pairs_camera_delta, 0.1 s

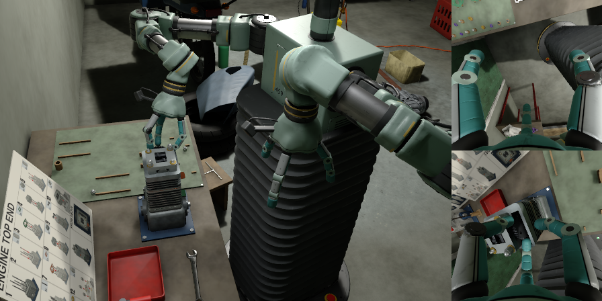R -182 -16 1203, -27 92 27, 61 -6 79, 42, tips 0 -33 146, 20 12 144, -26 15 146. L 127 50 868, -3 77 64, -51 -56 65, 142, tips 0 82 147, 71 -41 147, -71 -41 147. Base. Camera 971, 3 -77 -63

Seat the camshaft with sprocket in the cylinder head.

R: position x=+0 y=+0 z=+0 grip=+7 thumb thumb_x=+0 thumb_y=-1 thumb_z=+0 index index_x=+6 index_y=+4 index_z=+2 middle middle_x=-2 middle_y=+1 middle_z=+0 | base forward=+0 left=+0 turn_left=+0.0
